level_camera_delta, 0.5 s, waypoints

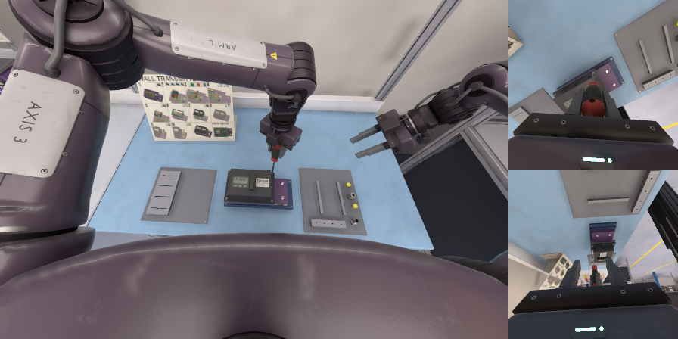R 323 429 324, -67 75 0, -1 -1 -100, 48. L 72 460 331, 0 100 0, 78 0 -62, 33. Base. Head 0 60. Camera 692, 0 87 49, 100 0 0

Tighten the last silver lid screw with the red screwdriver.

R500500500 L500500501500364499467 B500500500
